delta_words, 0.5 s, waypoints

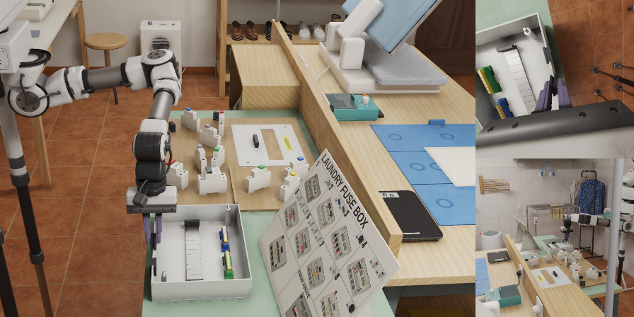R -166 801 1006, 2 99 -17, -100 0 -8, 12. Base. Camera 881, 2 50 87, 100 -4 0

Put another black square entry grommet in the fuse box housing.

R down 6 near 5 tipaway 10 tipleft 1 close 12 B500500500
